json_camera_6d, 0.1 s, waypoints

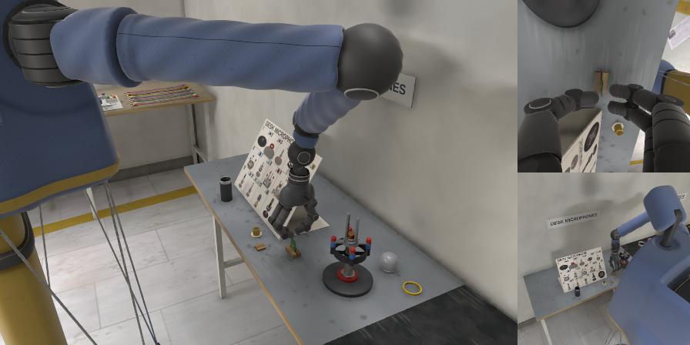R 104 185 1230, -6 91 41, -90 13 -42, 14, tips 0 -19 159, 15 17 159, -15 17 160. Base. Camera 797, -3 -89 -45
{"arm": {"position": [0.104, 0.185, 1.230], "rotation": [0.433, 0.394, -0.811, -0.900, 0.134, -0.415], "gripper": 0.014, "thumb": [0.000, -0.019, 0.159], "index": [0.015, 0.017, 0.159], "middle": [-0.015, 0.017, 0.160]}, "base": [0.000, 0.000, 0.000]}

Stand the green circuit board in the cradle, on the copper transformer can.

{"arm": {"position": [0.104, 0.188, 1.231], "rotation": [0.421, 0.394, -0.817, -0.906, 0.132, -0.403], "gripper": 0.013, "thumb": [0.000, -0.019, 0.159], "index": [0.015, 0.017, 0.160], "middle": [-0.015, 0.017, 0.160]}, "base": [0.000, 0.001, 0.000]}
